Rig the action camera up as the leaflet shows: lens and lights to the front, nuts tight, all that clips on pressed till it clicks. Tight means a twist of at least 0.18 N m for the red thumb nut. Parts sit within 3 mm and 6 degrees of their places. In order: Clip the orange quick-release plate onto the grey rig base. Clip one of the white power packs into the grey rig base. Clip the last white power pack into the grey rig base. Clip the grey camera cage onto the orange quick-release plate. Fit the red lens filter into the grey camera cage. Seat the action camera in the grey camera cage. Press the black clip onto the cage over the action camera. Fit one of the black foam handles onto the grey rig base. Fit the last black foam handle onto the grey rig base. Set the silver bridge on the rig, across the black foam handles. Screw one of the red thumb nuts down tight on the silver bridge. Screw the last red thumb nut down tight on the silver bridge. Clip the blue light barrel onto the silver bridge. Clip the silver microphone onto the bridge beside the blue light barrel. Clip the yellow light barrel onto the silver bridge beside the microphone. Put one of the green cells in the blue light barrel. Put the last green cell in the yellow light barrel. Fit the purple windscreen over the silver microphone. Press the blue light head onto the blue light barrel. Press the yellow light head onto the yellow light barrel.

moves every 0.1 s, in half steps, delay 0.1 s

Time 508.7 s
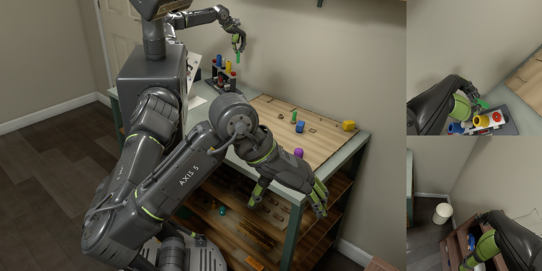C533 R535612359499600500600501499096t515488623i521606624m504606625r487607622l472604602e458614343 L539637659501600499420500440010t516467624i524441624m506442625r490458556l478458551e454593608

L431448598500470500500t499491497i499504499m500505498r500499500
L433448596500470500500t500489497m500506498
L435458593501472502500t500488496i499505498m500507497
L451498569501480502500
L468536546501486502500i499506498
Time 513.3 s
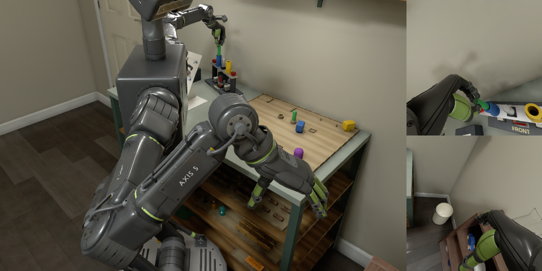C533 R535612359499600500600501499096t515488623i521606624m504606625r487607622l472604602e458614343 L518640689502600505443505418010t515467624i524441625m506442625r490457556l478458551e456594608

L503474501
L502478499t500492498i499504499m500505498
hold
hold
hold
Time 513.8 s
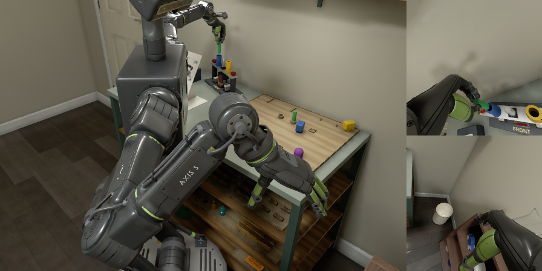C533 R535612359499600500600501499096t515488623i521606624m504606625r487607622l472604602e458614343 L519636690502600504443505418010t515467624i523441625m506442625r490457556l478458551e457594609

L500506500499500498500
L499512498498500497500
hold
hold
hold
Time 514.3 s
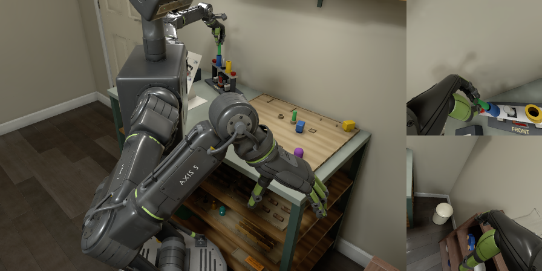C533 R535612359499600500600501499096t515488623i521606624m504606625r487607622l472604602e458614343 L518638690504600503443505418010t515467624i523441625m506442625r490457556l478458551e457594609

L502498499
hold
L502500496
L501502494
L501504497
L499506498
L501506497
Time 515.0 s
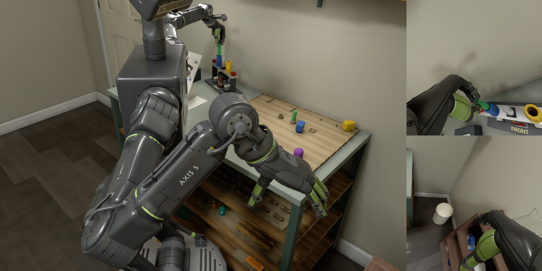C533 R535612359499600500600501499096t515488623i521606624m504606625r487607622l472604602e458614343 L518639689504600503443505418010t515467624i523441625m506442625r490457556l478458551e456594608

L501506497
L502508499t500490497i499505498
Lt500489497
Lt500487496i499506498m500506498
hold
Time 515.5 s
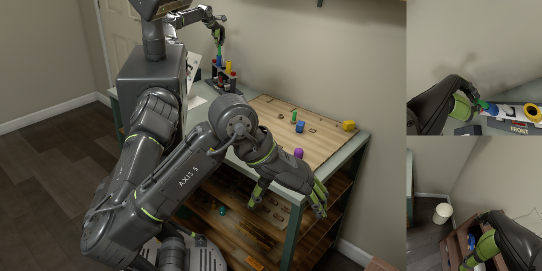C533 R535612359499600500600501499096t515488623i521606624m504606625r487607622l472604602e458614343 L518640689504600504443505418010t515467624i523442625m506443625r490457556l478458551e456594608

L503504501
L503498501m500505498
L503492501
L502490499t500489497i499505498
L498492497t500492498i499504499m500504499
L498496497
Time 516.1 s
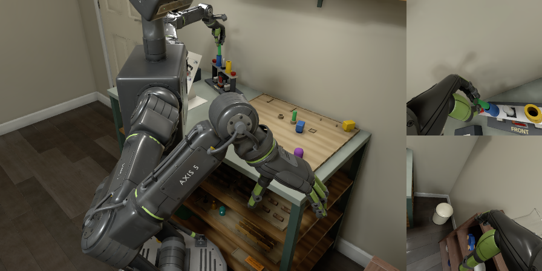C533 R535612360499600500600501499096t515488623i521606624m504606625r487607622l472604602e458615343 L518639689504600503443505418010t515467624i523442625m506442625r490457556l478458551e456594608

L501500497m500504498
L501504497
L501506497
L502506499
L502504499
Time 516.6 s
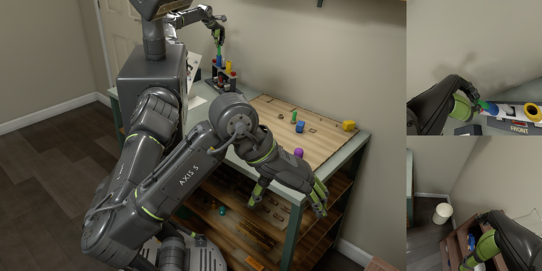C533 R535612359499600500600501499096t515488623i521606624m504606625r487607622l472604602e458614343 L518640689504600503443505418010t515468624i523441625m506442625r490457556l478458551e456594608

hold
L501498497
hold
hold
L500520500
L500542500
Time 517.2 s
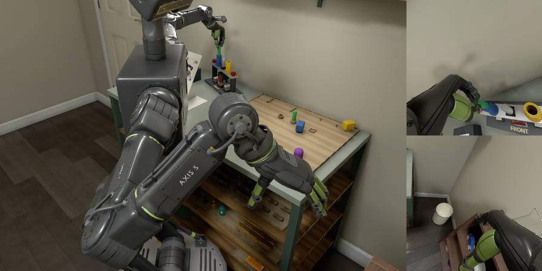C533 R535612359499600500600501499096t515488623i521606624m504606625r487607622l472604602e458614343 L518641689504600503443505418010t515468624i523441625m506442625r490457556l478458551e456594608

L502546499
L502538499
L502528499
L501520497
hold
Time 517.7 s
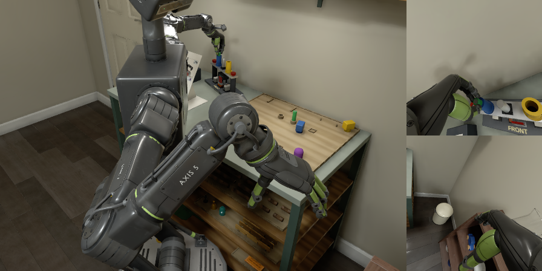C533 R535612359499600500600501499096t515488623i521606624m504606625r487607622l472604602e458614343 L518652689504600503443505418010t515467624i523441625m506442625r490457556l478458551e457595609

L501502497
Lt500490497i499505498
Lt501488496i499506497m500505498
Lt501491497i499505498m500504498
L501500497t500497500i500501500m500501500
L501496497t500502500i500499500m500499500
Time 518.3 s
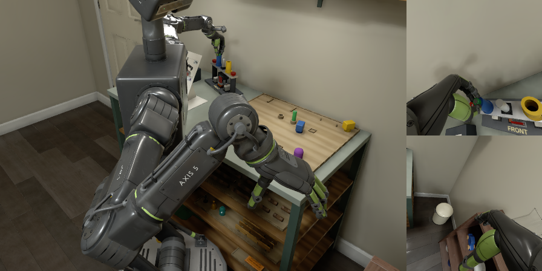C533 R535612359499600500600501499096t515488623i521606624m504606625r487607622l472604602e458614343 L518653689504600504443505418010t515467624i523441625m506442625r490457556l478458551e457595609

Lt500504500i500497500m500497500
L502494499t500505500i500495500m500495500
L501470497t500516500i500483500m500482500r500501502l500502503
L507448489t500505500i500493500m500492500r500502506l500501503
L529448460500506500500t500502500i500496500m500495500r500501504l501502506
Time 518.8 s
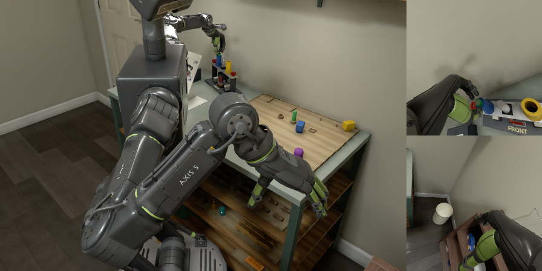C533 R535612360499600500600501499096t515488623i521606624m504606625r487607622l472604602e458615343 L518649689504600503443505418033t515478624i524430625m506430625r490458557l478459552e456595609

L554462428498510501500r500501503l501501503
L569490407498512501500t500499500r500500502
L575516398499514503500l500500502
L578526394498514501500r500500502e503502501
L578528394498514501500r500500502e515510505
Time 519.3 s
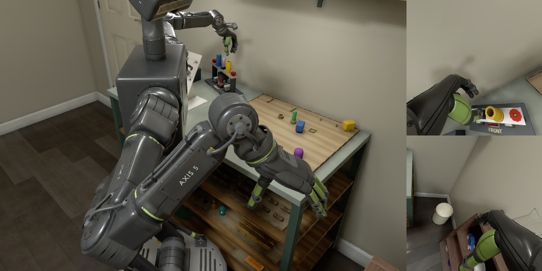C533 R535612359499600500600501499096t515488623i521606624m504606625r487607622l472604602e458614343 L534646667503600502435504424032t515477624i524430625m506429625r490459562l478460557e453591607

L579528396498514501500r500500502l500500502
L579528396498514501500r500500502
L578528394498514501500
L578528394498514501500r500501501l501501501
L576528395498514501500
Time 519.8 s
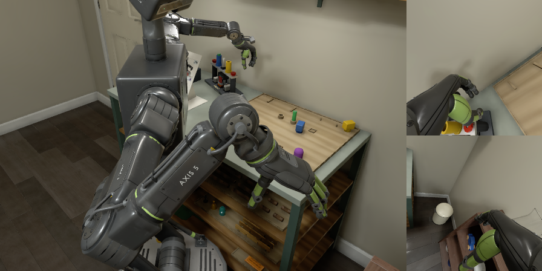C533 R535612359499600500600501499096t515488623i521606624m504606625r487607622l472604602e458614343 L557654635502600501425502434032t515477624i524430625m506429625r490459565l478461560e463596609

L576528395498514501500
L576528395500514500500
L576528395500514500500
L576530395498512501500
L576528395498514501500
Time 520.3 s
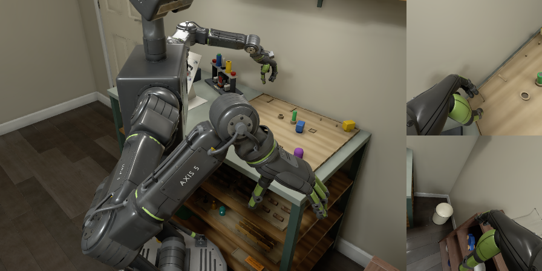C533 R535612359499600500600501499096t515488623i521606624m504606625r487607622l472604602e458614343 L576662610501600500418501443032t515477624i524430625m506429625r490460566l479461560e478603609

L574526397498514501500
L573526398501512502500e590534467
L572528400501512502500
L567526408500512500500
L544532435500510500500
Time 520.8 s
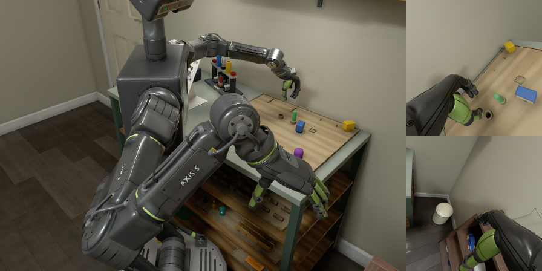C533 R535612359499600500600501499096t515488623i521606624m504606625r487607622l472604602e458614343 L597670581499600500411499454032t515477624i524430625m506429625r490460566l479461560e502614601

L523532465
L505522490499502498500
hold
hold
hold
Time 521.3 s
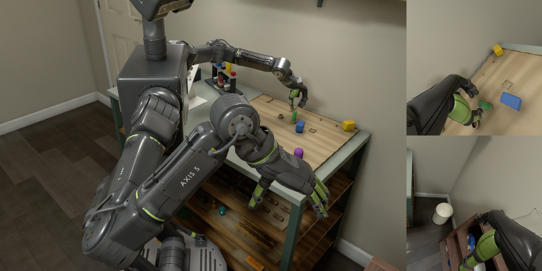C533 R535612359499600500600501499096t515488623i521606624m504606625r487607622l472604602e458615343 L601675574499600500410499457032t515477624i524430625m506429625r490460566l479461560e509619596

L500498500
hold
L498506501
L497518502
L497528502499498498500
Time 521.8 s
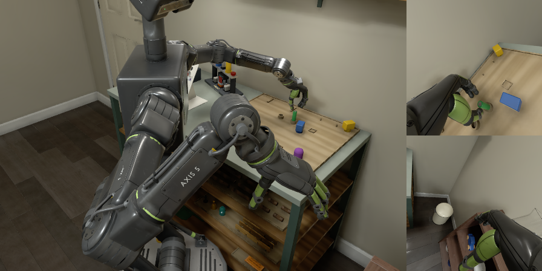C533 R535612359499600500600501499096t515488623i521606624m504606625r487607622l472604602e458614343 L602677574499600500410499457032t515477624i524430625m506429625r490460566l479461560e510619596

L498530504
L498520501t500495500i500504500m500505500
L497508499
L498500501i500504500m500505500
Lt500496500i500504500m500505500
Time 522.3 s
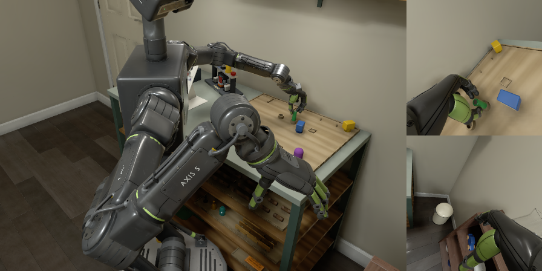C533 R535612359499600500600501499096t515488623i521606624m504606625r487607622l472604602e458614343 L602682575500600499410500456024t515473624i524433625m506434625r490460566l479461560e509622595

Lt500496500i500504500m500505500
Lt500496500i500504500m500505500
Lt500496500i500505500m500505500
Lt500496500i500505500m500505500
Lt500501500i500505500m500501500
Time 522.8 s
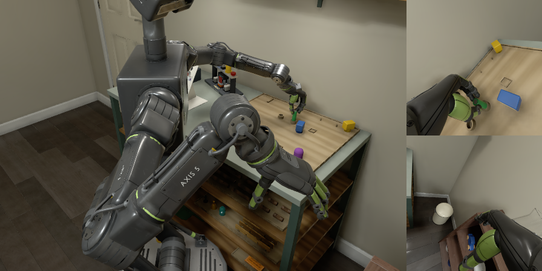C533 R535612359499600500600501499096t515488623i521606624m504606625r487607622l472604602e458614343 L602682575500600499410500456013t515468625i524440625m506440626r490460566l479461560e509622595

Lt500496499i500500499m500502499l500500499
Lt500490497i499502499m500504498r500499498l500500498
Lt501486496i499503498m500506497r500500497l501500497
L497482502t500490497i499503499m500505497r500500497
L495456503i499504499m500506497r500500497l501500497
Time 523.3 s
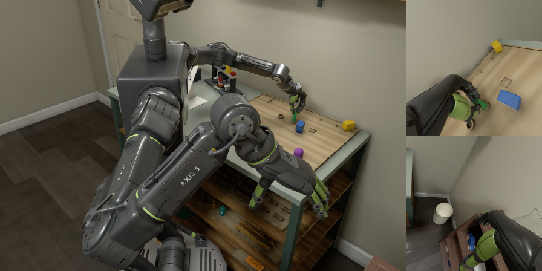C533 R535612359499600500600501499096t515488623i521606624m504606625r487607622l472604602e458614343 L602681575500600499410500456010t516466624i523441625m506441626r490460563l479461557e509621596

L478438526500504500500r500500497
L450436560500512500500i500504499r500500497l500500497
L428440588500516500500
L420448598498516501500t500490497r500500497l500500498
L419450603498516501500t500489496m499507497l500499498
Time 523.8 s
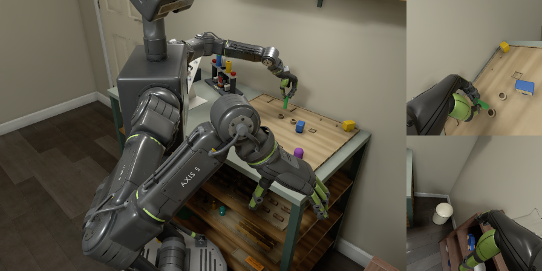C533 R535612359499600500600501499096t515488623i521606624m504606625r487607622l472604602e458615343 L590667589500600499407500464010t516467624i524442625m507440625r491460560l479461554e497613604

L419452601500518500500t500487496i499505498m499508497r499499498
L420452598500518500500t500489497i499504499
L420452598500518500500t500492498i499503499m500507498l500499499
L421450599500516500500r500499499
L417450602500516500500t500491497m500506497l500499499e435470498
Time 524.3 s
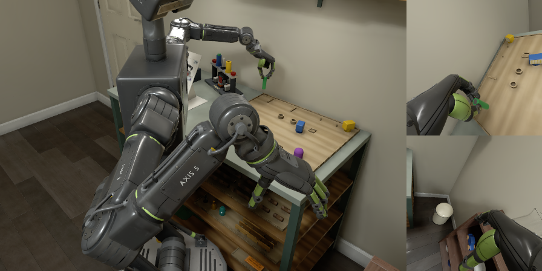C533 R535612359499600500600501499096t515488623i521606624m504606625r487607622l472604602e458614343 L568654616500600499402500480010t515467624i524442625m506441626r490459557l479460552e471600610

L420452598498518501500t500489497m500507497r500498499l500499499e447482495
L420452598498518501500t500490497m499506497e459490495
L420454598500518500500e472498496
L420454598500518500500t500488497i499504499m499507497
L422454594501518502500t500490497i499503499
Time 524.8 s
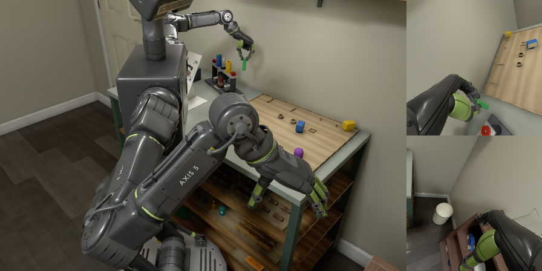C533 R535612359499600500600501499096t515488623i521606624m504606625r487607622l472604602e458614343 L546641644501600499400501495010t515467624i523442625m506441626r490457556l478459551e457595609

L424452593501516502500t500489497i499504499
L438470574501514502500t500487496i499505498m500508496
L461500546501510502500
L483512522
L496506505501502502500t500489497i500504499m500507497
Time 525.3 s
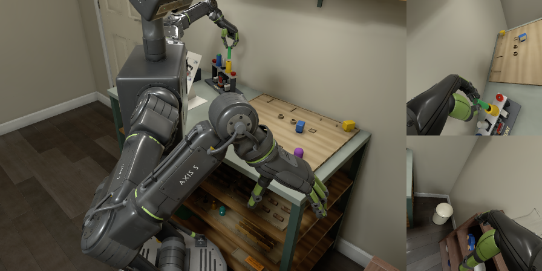C533 R535612359499600500600501499096t515488623i521606624m504606625r487607622l472604602e458615343 L530635664501600499400501507010t515466624i523442625m506441625r490457556l478459551e463597609

L499500498t500491497i500502499m500506497
hold
hold
L502504499
L501512497501500497500
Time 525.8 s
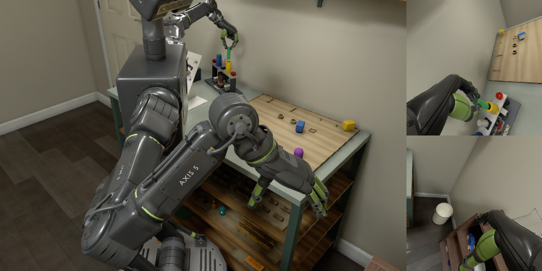C533 R535612359499600500600501499096t515488623i521606624m504606625r487607622l472604602e458615343 L530636664500600499400500508010t516466624i524442625m506441625r490457556l478459551e464597610

L501514497
L499510498
L502510499
L502508499
L501506497
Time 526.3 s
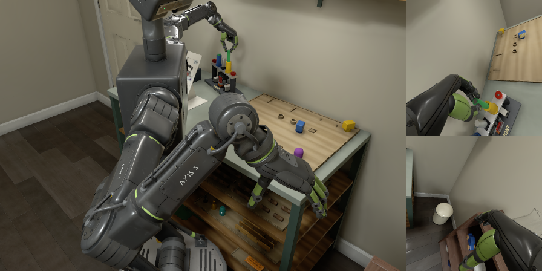C533 R535612359499600500600501499096t515488623i521606624m504606625r487607622l472604602e458614343 L530640664501600499400502508010t516466624i524442625m506441625r490457556l478459551e462597609

hold
hold
hold
L502518499
L502540499
L502546499499500498500
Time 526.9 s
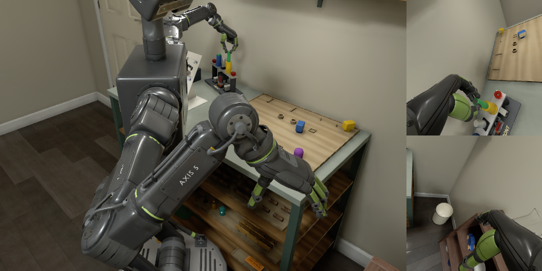C533 R535612359499600500600501499096t515488623i521606624m504606625r487607622l472604602e458614343 L530642664502600499400502508010t516466624i524442625m506441625r490457556l478459551e462597609

L502540499
L502530499
L502520499
hold
L502502499
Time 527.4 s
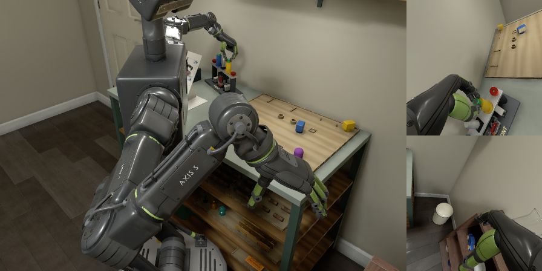C533 R535612359499600500600501499096t515488623i521606624m504606625r487607622l472604602e458614343 L530652664502600498400502508010t516467624i524442625m506441625r490457556l478459551e463598610

hold
hold
L501498497t499493498i500502500m500505498
L501496497t500498500i500501500m500502500
Lt500501500i500499500m500499500
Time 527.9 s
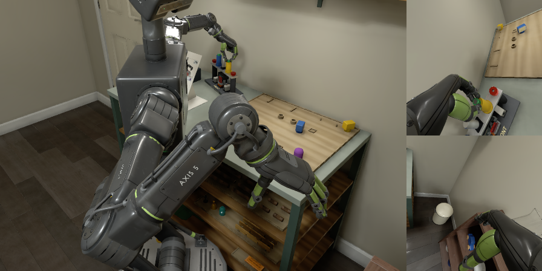C533 R535612359499600500600501499096t515488623i521606624m504606625r487607622l472604602e458614343 L530653664502600499400502508010t516467624i524442625m506441625r490457556l478459551e463598610

L502494496
L506478487t500502500i500497500m500497500
L513464468t500504500i500495500m500496500
L527480434t500514500i500485501m500484500r500502503l501502502
L539506400501500502500t500516500i500483501m500483500r500502506l501502505
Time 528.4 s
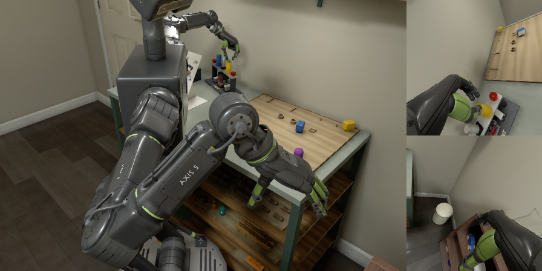C533 R535612359499600500600501499096t515488623i521606624m504606625r487607622l472604602e458614343 L532648659502600499400502508019t515471624i524437625m506437625r490457556l478459551e460597609

L546520381r500502506l500501504
L549522375i500493500r500500503l500501503
L550522374r500500502l500500502
L550522374r500500502
L550524374l501500502
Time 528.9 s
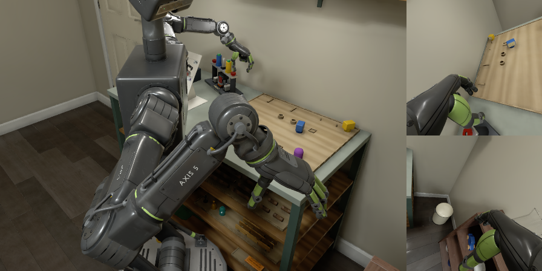C533 R535612359499600500600501499096t515488623i521606624m504606625r487607622l472604602e458614343 L545654627501600499400501508050t515486624i524421626m506421625r490460563l478461556e451592607

L550524374500500500500r500500502
L550524374r500500502l500500502
L550524374r500500502l500500502
L550524374
L550522376
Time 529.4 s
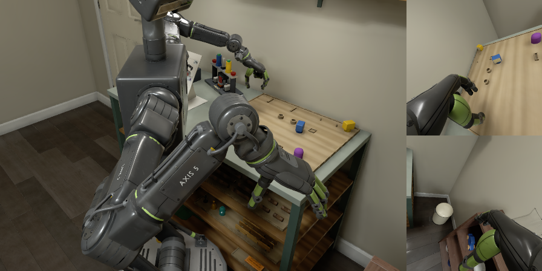C533 R535612359499600500600501499096t515488623i521606624m504606625r487607622l472604602e458614343 L559662589501600499400501508050t515486624i524421626m506421625r490460566l479461559e464595609

L550522376
L548524378500498500500
L548524378e603564483
L550522376e608560472
L550522374500500500500e613562457
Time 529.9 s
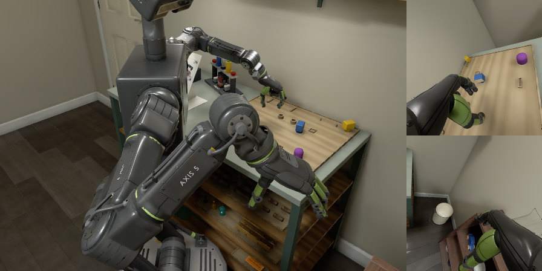C533 R535612359499600500600501499096t515488623i521606624m504606625r487607622l472604602e458614343 L573668554500600499400500507050t515486624i524421626m506421625r490460566l479461560e490611606

L547524376
L547524376
L547524376500500500500
L545522377
L540522387500500500500e581534411
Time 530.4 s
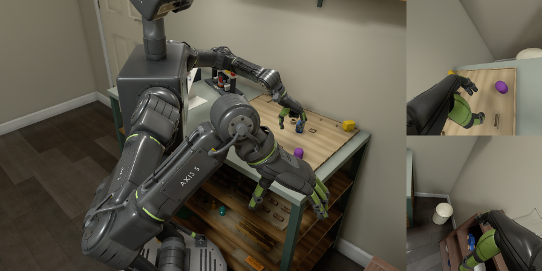C533 R535612359499600500600501499096t515488623i521606624m504606625r487607622l472604602e458614343 L585674523499600500400499507050t515486624i524421626m506421625r490460566l479461560e514625591

L527528419e554522433
L516532457
L505522485
hold
hold
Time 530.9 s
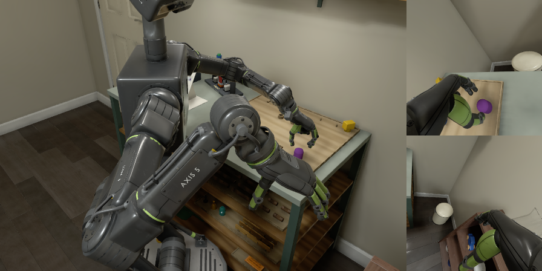C533 R535612359499600500600501499096t515488623i521606624m504606625r487607622l472604602e458614343 L591681508499600500400499507050t515486624i524421626m506421625r490460566l479461560e526632576

hold
hold
hold
L497498502
L494498506
